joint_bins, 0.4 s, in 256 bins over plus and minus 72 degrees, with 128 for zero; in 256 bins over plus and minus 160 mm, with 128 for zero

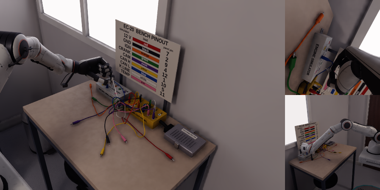R joints -37 62 67 110 -75 -112, 804 229 108, 32 -89 -31, 94 35 -4, 0, tips 25 54 155, 26 78 157, 9 64 89, -14 61 79, -31 60 72. Torso joints 582. Base. Camera 57 -570 778, 65 51 -57, 65 -76 6

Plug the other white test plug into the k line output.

128 134 123 130 126 129 0 125 128 128 128 128 128 128 128 128 128 128 128 128 128 128 128 128 128 128
